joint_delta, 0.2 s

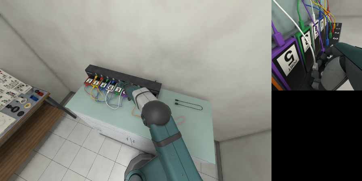R joints -82 62 72 -9 -62, 183 764 75, 59 42 -69, -60 80 -3, 4, tips 18 35 105, 19 62 108, 6 45 62. Torso joints 863. Base. Head 60 55. Camera -25 236 784, 29 50 -82, 87 -50 0

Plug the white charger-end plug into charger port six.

R501502499501500506t500495501i500503500m500500500 B500500500
